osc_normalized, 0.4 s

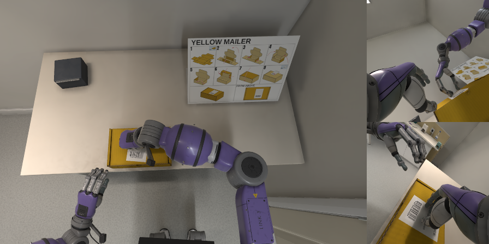R 513 137 901, 6 -10 -99, 15 99 -9, 21, tips 15 31 124, 21 73 127, 4 63 125, -12 63 121. L 399 240 932, 86 -31 -41, -38 14 -91, 50, tips 15 -14 124, 21 -79 125, 4 -79 125, -12 -79 122. Base. Camera 328 -25 1721, 32 -3 -95, -5 -100 1

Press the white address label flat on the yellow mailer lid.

[-0.039, -0.201, 0.002, 0.000, 0.000, 0.000, 0.65, 0.000, 0.000, 0.000, -0.003, -0.050, -0.006, 0.000, 0.000, 0.000, 0.000, 0.000, 0.000, 0.000, 0.000, 0.000, 0.000, 0.000, 0.000, -0.04, 0.000, 0.000, 0.000, 0.000, 0.000, 0.000, 0.000, 0.000, 0.000, 0.000, 0.000, 0.000, 0.000, 0.000, 0.000]
